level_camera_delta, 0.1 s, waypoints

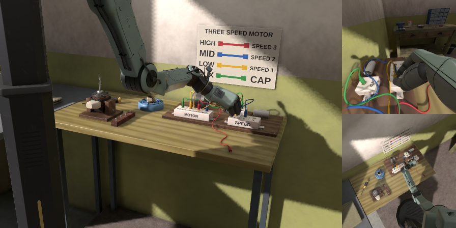R 288 463 1372, 46 78 42, 71 -4 -70, 0, tips 22 45 148, 23 68 151, 8 54 76, -14 52 67. Base. Camera 1330, 1 33 94, 100 -2 0

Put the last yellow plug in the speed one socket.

R493479494499500501501t500497499i499503499m500499500r500500501 B500500500
